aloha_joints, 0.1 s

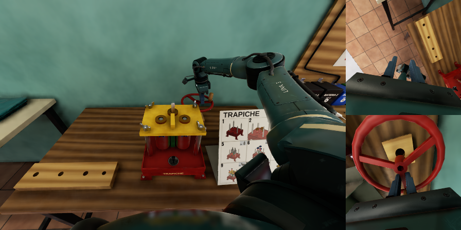R joints 100 48 -123 50 -78 81 118, 540 -514 138, -9 -16 -98, 87 -49 0, 14. L joints 127 80 -90 128 -76 109 -112, 334 342 356, 25 8 -96, 34 -94 1, 34. Torso joints 327. Base. Head -32 40. Camera 102 -45 545, 66 -40 -64, -53 -85 0
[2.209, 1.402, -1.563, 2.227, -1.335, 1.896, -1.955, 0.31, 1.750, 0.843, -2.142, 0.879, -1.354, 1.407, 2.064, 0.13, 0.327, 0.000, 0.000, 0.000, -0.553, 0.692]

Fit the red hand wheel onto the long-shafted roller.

[2.208, 1.406, -1.564, 2.230, -1.337, 1.894, -1.956, 0.31, 1.798, 0.851, -2.145, 0.898, -1.357, 1.446, 2.068, 0.00, 0.328, 0.000, 0.000, 0.000, -0.553, 0.692]
